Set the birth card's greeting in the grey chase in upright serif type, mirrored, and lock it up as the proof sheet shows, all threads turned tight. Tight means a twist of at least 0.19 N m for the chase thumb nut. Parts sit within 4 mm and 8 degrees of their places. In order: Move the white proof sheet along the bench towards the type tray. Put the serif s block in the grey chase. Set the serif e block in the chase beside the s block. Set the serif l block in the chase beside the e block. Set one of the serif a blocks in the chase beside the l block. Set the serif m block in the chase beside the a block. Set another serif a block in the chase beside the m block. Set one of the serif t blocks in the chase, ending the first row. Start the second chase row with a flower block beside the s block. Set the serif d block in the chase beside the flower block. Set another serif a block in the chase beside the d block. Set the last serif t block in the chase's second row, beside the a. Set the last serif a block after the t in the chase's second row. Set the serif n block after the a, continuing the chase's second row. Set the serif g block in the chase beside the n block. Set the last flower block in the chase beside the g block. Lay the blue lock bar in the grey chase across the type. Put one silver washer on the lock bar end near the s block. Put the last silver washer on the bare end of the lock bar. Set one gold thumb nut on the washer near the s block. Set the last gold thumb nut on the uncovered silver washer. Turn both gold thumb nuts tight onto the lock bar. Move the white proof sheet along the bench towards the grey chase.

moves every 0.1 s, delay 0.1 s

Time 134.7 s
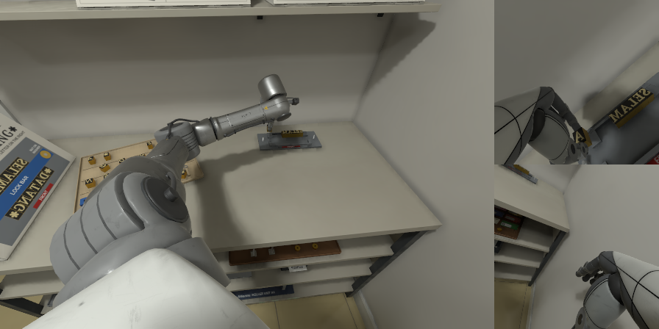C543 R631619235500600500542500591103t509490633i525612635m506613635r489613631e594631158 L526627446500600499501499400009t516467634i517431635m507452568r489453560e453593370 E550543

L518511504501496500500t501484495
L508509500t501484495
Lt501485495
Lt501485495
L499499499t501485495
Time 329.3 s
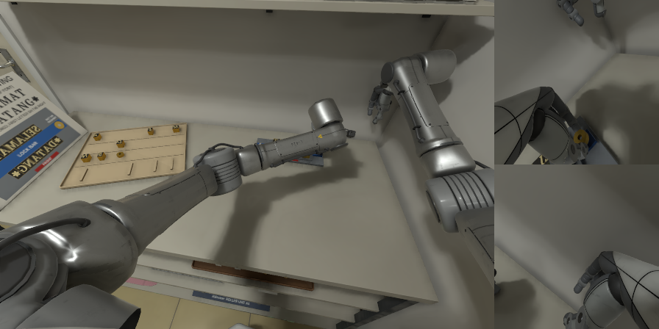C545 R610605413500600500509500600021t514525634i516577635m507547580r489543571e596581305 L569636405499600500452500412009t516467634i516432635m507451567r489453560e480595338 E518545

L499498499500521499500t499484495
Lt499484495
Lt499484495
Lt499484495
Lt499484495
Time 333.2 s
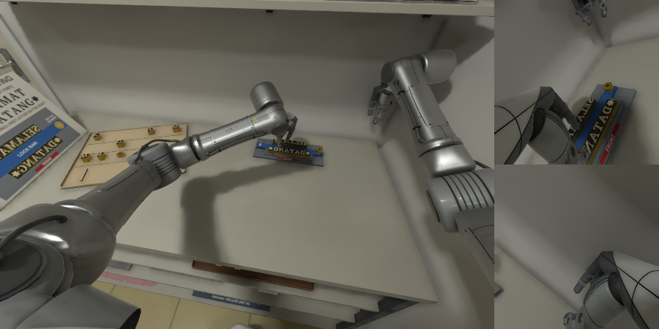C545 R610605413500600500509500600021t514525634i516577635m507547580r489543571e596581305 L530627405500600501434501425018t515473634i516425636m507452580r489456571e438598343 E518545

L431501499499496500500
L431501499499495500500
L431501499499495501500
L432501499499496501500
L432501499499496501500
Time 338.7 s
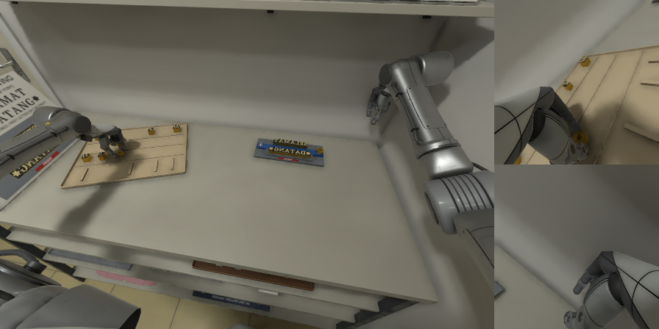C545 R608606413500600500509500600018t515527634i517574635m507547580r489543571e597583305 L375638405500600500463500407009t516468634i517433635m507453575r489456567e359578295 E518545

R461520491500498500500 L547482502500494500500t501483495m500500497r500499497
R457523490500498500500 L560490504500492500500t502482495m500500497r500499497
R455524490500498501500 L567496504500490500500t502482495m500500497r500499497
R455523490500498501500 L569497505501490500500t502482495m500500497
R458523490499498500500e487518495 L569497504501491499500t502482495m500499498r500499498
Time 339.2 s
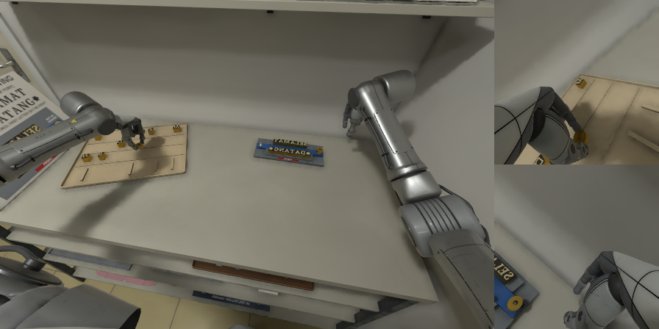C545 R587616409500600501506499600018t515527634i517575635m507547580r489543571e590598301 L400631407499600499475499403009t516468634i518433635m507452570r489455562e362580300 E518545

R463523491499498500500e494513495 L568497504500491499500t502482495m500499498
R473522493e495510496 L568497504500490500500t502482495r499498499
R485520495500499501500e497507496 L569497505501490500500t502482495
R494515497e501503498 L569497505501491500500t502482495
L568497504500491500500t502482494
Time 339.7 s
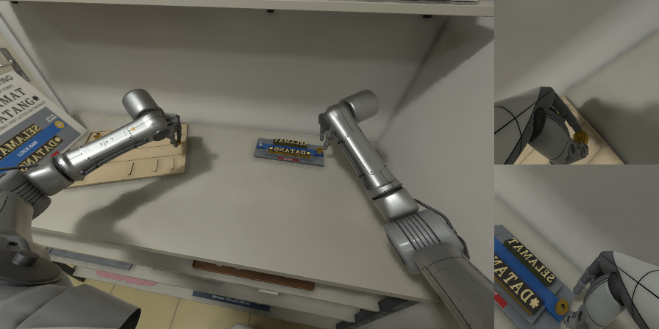C545 R570629405500600500504500600018t515527634i517575635m507547580r489543571e586606298 L436630410500600500493500400009t516468634i518433635m507451567r489453560e379594316 E518545

L568497504500490500500
L569497504500490500500
R500499499 L568498504500491500500t502483495
L568497504500491500500
L568497504500491500500e567500524
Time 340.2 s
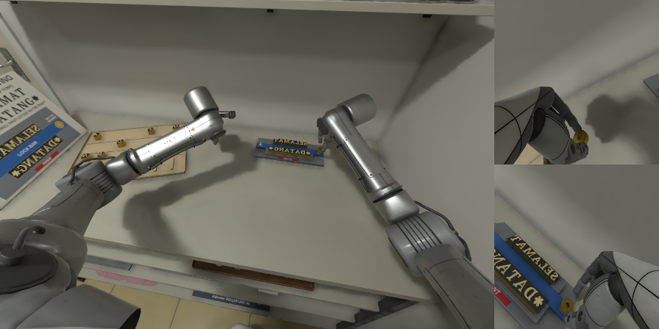C545 R570630405500600500503500600018t515527634i517575635m507547580r489543571e587606297 L472629413500600500511500401009t516467634i518433635m507451567r488453560e408603333 E518545

L568497504501490501500e568495521
L564498503501491501500
L557499503501492500500
L542504502501494500500
L526511501501497500500
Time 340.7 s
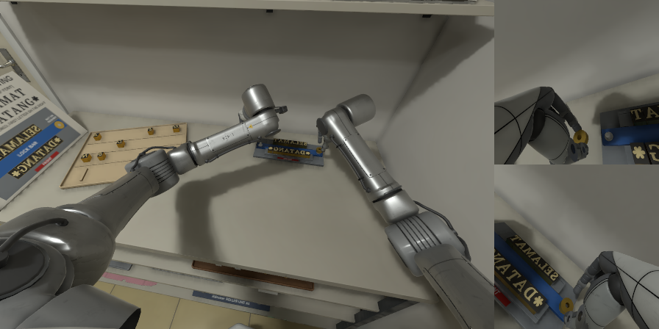C545 R569631405500600500503500600018t515527634i517575635m507547580r489543571e586606297 L506629416500600500528500404009t516468634i518433635m507451567r488453560e442602342 E518545

L511512500500499499500
L503506499500499499500
hold
hold
hold
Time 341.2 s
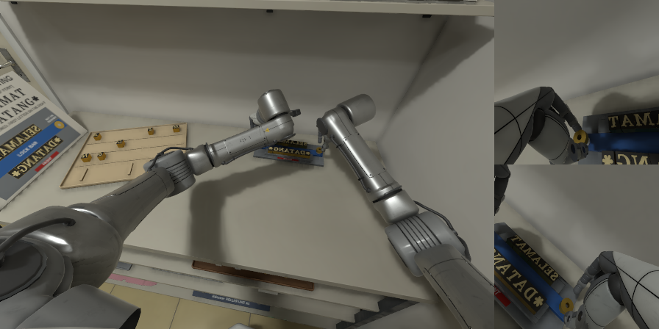C545 R569630405500600500503500600018t515527634i517575635m507547580r489543571e586606297 L513633416500600500532500405009t516468634i518433635m507451567r488453560e450602342 E518545

hold
L499499499
L498500500
hold
hold
hold
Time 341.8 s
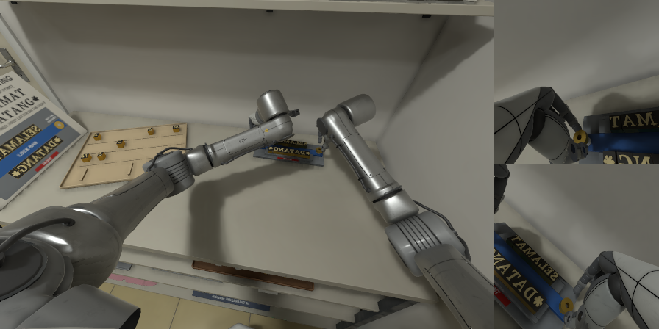C545 R569630405500600500503500600018t515527634i517575635m507547580r489543571e586606297 L512633417500600500531500405009t516468634i518433635m507451567r488453560e449602342 E518545

R500504499 L500500499
R500509499 L500501499t504482495i502516495
R500511499 L500503499
R500509499 L500504499
R500506499 L500505499
R500503499 L500504499
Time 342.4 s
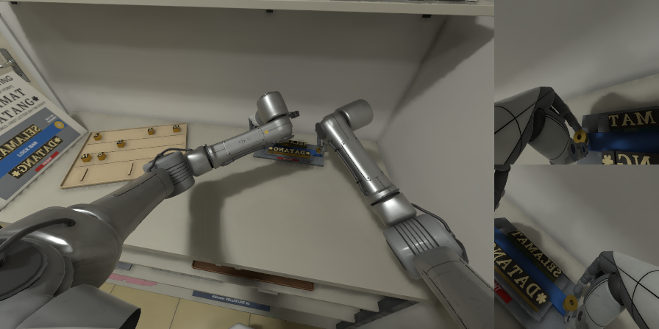C545 R569635405500600500503500600018t515527634i517575635m507547580r489543571e586607296 L512635417500600500531500405009t516467634i518432636m507451567r488453560e449603341 E518545

R500501499
hold
hold
hold
L500499499500515500500
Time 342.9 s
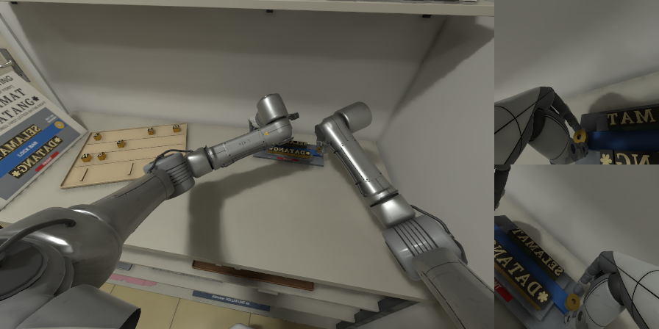C545 R569636405500600500503500600018t515527634i517575635m507547580r489543571e585608296 L513636417500600500531500405009t516467634i518432636m507451567r488453560e449603341 E518545

L500499499500529500500e472496503
L500499499500535500500
L500500499500536500500
L500499499500536499500
L500499499500533499500
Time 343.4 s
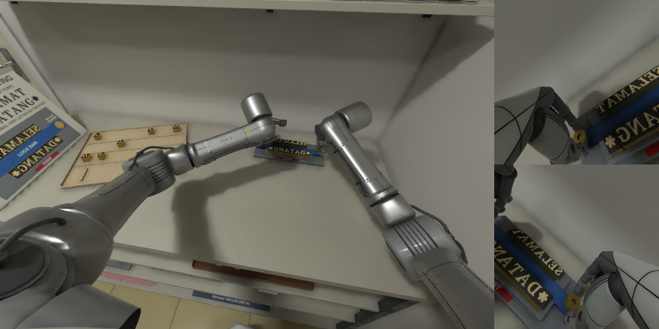C545 R569636405500600500503500600018t515527634i517575635m507547580r489543571e586608296 L513636417499600500479500402009t516467634i517432636m507451567r488453560e437602342 E518545

L500499499500521499500
hold
Lt505483494
Lt505483494
R500499497 L500499498t504487496i501513496
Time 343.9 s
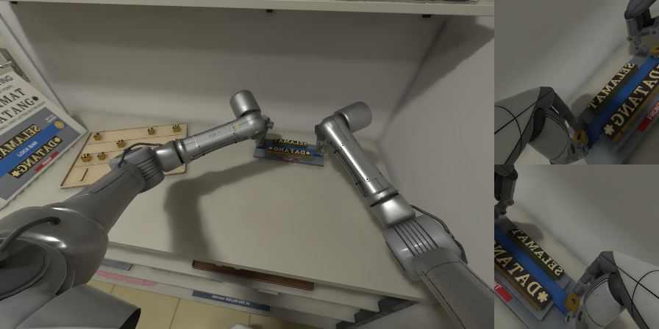C545 R569636405500600500503500600018t515527634i517575635m507547580r489543571e586608296 L513636417500600500456500410009t516467634i518432636m507451567r488453560e430599342 E518545

R500499494 L498499494t501496499i500504499
R502499489 L496499489t500501500i501500500
R508499484 L499500481i501501500e493502497
R513499481 L502500476t499504501
R509499481i500494500 L499501478i501509498
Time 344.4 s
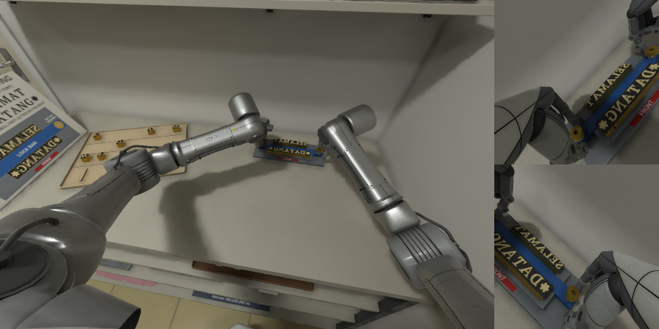C545 R571636401500600500503500600021t515527634i516581636m507547580r489543571e588611293 L512636412500600501456501410016t516467634i517418638m507451567r488453560e427600341 E518545

R500500483i501492499 L492501484t499504500
R490499488i501494500 L485500492499500501500t499505500i499506497m500501504r500501503
R486499494i501495499 L484500499m500502507r501503507
R484500500 L487500505i499498500m499501509r501503507
R486501504i500501500 L490500509i499496501m499500507r500502507
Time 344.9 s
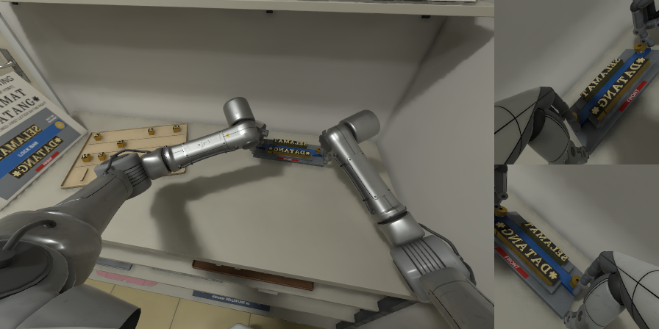C545 R570636395500600500504500600015t515527634i517570635m507547580r489543571e590615289 L508636408500600500455500411016t515473634i517429634m507453573r489455565e422602339 E518545

R489501509i499504501 L495499512i499496501m500500502
R493500512i499506501 L499500513i498494501m500500502r500500503
R499500514i499509502 L506500512m500500502
R505500513i499511502 L511500510i498492502
R512500511i498513503 L515499505m500500502
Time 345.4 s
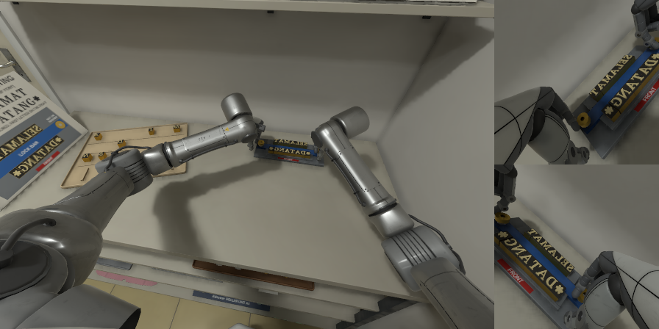C545 R566636401500600500503500600013t515527634i518566634m507547580r489543571e586612293 L507637414500600500455500411017t515473634i516427635m507453578r489456571e424600341 E518545

R517500506i498513502 L517499499i499495501
R519499499i497508501 L516499492i500498500m500500501
R515498494 L512498488i501501499
R509498490i500496499 L505498485i501504499
R506499487i501494499 L499499485i501505499
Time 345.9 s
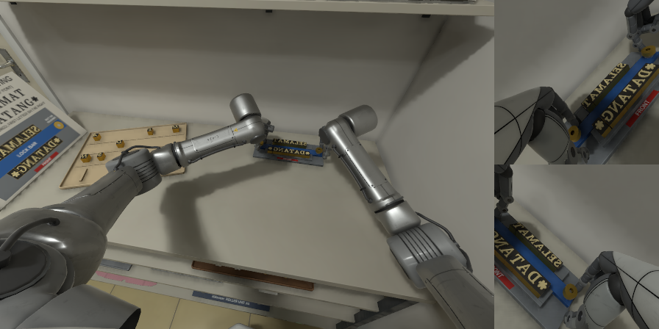C545 R572637401500600500503500600021t515527634i515581637m507547580r489543571e587610293 L513636412499600500455500411021t515474634i515419636m507453580r489456571e428600341 E518545

R501499486 L494499486i501508499
R496499486i501496500 L490499489i501511499
R490499489i500497500 L485499494i500512499
R486499493i501496499 L483500499i499509499
R483499499i501496499 L484500506
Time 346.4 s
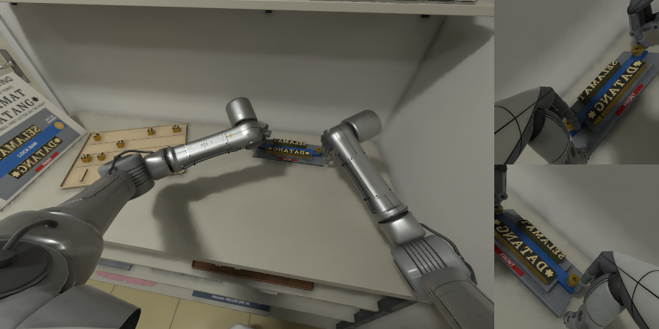C545 R571637396500600500504500600018t515527634i515575636m507547580r489543571e589615289 L509636407499600500455500411016t515474634i517429635m507453580r489456571e423602339 E518545

R484500504 L489499510i499499500
R489501509i500503501 L495499512i499496500
R494501512i500505501 L500500513
R499500514i499508502 L506499511i500495501
R505500513i499511502 L510500509
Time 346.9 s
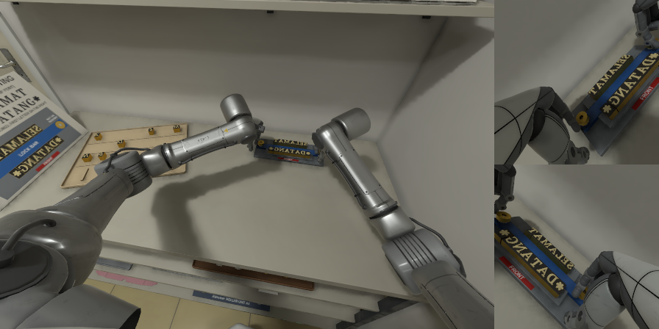C545 R566637399500600500503500600013t515527634i518566634m507547580r489543571e586614292 L506636413499600500455500411015t515473634i516431634m507453580r489456571e423601340 E518545

R512500510i498513502 L515500504i500493502
R517500506i498512502 L516500499i500493501
R519499500i497507501 L516499492
R515498494i498501500 L513498488
R509498489i500496499 L506498485i500504499e500502499
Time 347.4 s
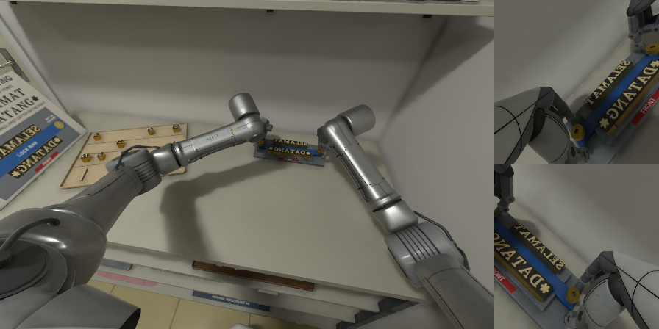C545 R571637402500600500503500600021t515527634i516581636m507547580r489543571e587610294 L512637413499600500455500411021t515473634i516420636m507453580r489456571e428600341 E518545

R506499487i501494499 L500499484i500505499e495502498
R501499486 L494500486i500506499
R495499486i501495500 L489500489i500508499
R490499489 L485500494i500509499
R486499493 L483500499i499508499
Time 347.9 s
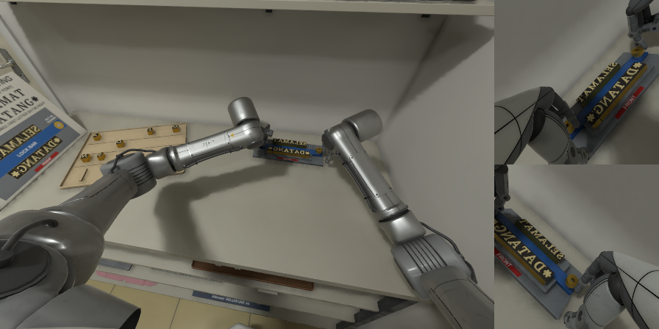C545 R572637396500600500504500600019t515527634i516577636m507547580r489543571e589614289 L511636407500600500455500411019t515474634i518423636m507453580r489456571e424602340 E518545

R484500499i501497499 L483500506
R484500505 L488500510
R488500510 L495499512i499498500
R494501512i499506501 L500499513i499495501
R500500513i499508502 L506499511
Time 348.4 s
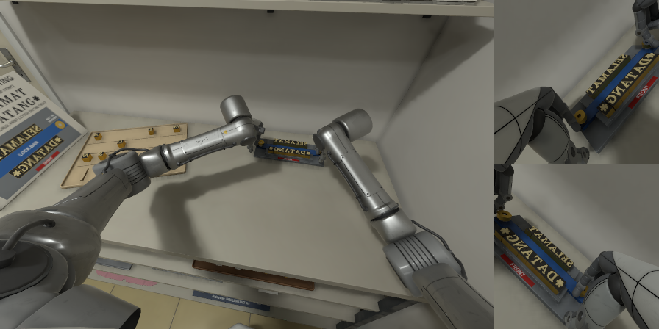C545 R566636398500600500503500600014t515527634i518567634m507547580r489543571e587614291 L506637412500600500455500411015t515474634i517431634m507453580r489456571e422601340 E518545

R506500513i498510502 L510500509i499493501
R512500511i498512503 L515500504i499493501
R516500506i497512502 L516500500i500493501
R513500502 L512499497
R506498499
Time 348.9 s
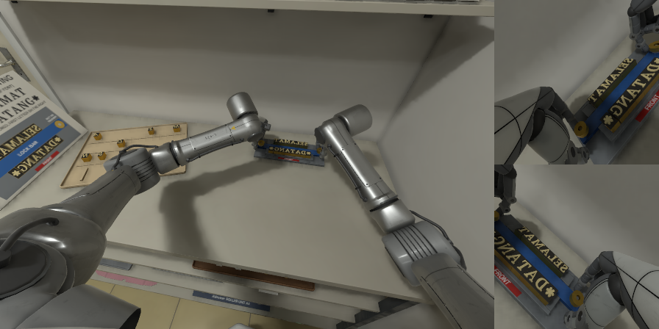C545 R569637403500600499503501600020t515527634i516580636m507547580r489543571e586610294 L511637415500600500455500411020t515473634i515421636m507453580r489456571e428600341 E518545

Ri500496499 Li500502500
Ri501495499 Li500503500
Ri501495499 Li500504499
Ri501495500 Li500506499
R503499497e504497500 L502499496i500506499
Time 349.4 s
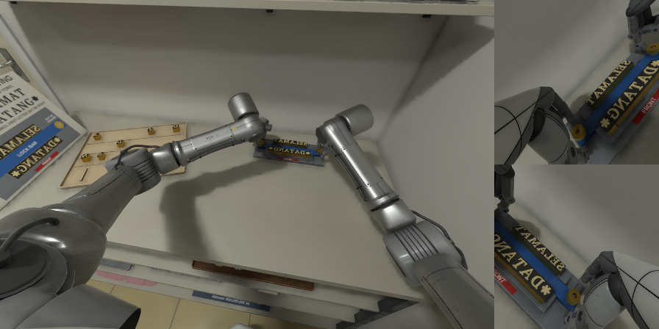C545 R570637403500600500503500600019t515527634i516578636m507547580r489543571e586610294 L511637415500600500455500411020t515474634i516421636m507453580r489456571e428600341 E518545

R507499494i500495500 L505498491i500506499
R510499490i500494499 L506498487i501507499
R509499487 L504499484i501510499
R505499484i501492498 L499499483i502513498
R498499484 L492499485i501515498
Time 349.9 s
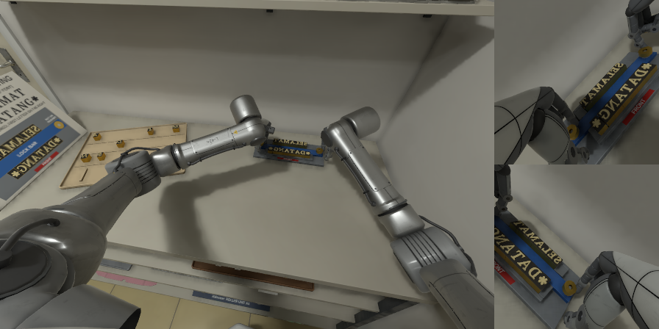C545 R573637399500600500503500600019t515527634i516577636m507547580r489543571e589611291 L513637410500600500455500411022t515474634i516418636m507453580r489456571e427601340 E518545

R492499487 L486500490i501515498
R488499492 L484500497
R487500497 L486500502i499499500
R487501501i500502501 L489499507i499494501
R489500506i499504501 L493499510i499493501
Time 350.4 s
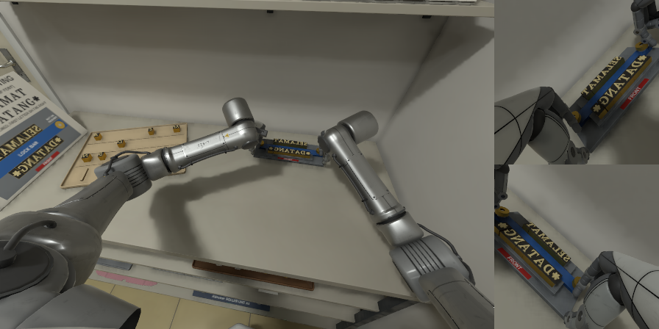C545 R569637395500600500503500600015t515527634i517569634m507547580r489543571e590615289 L507637408500600500455500411015t515474634i517432634m507453580r489456571e422603339 E518545

R492500510i499506501 L498499512
R497500513i499508502 L503500512i499494501
R503500514i498510502 L508500511i499493501
R509500512i498512502 L513500507i499492501e513495506
R515500508i498512502 L516500502i499492501
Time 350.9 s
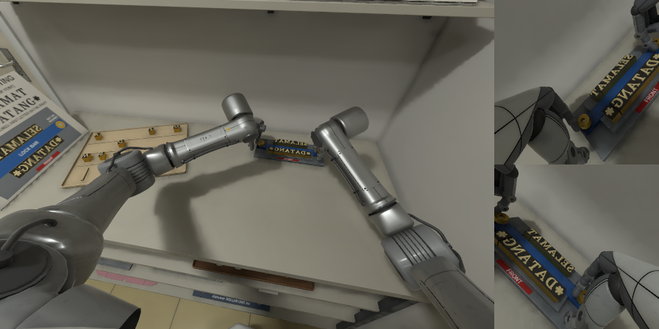C545 R566637401500600500503500600015t515527634i517569635m507547580r489543571e586612294 L508637415500600500455500411016t515473634i516429635m507453580r489456571e425601340 E518545

R519499502i498510501 L516499496i500494501
R518498496i498504500 L515499489
R513498491i499498500 L509498486i501502500
R508498488i500495500 L502498485i501504499
R503499486i501494500 L497499486i501506499
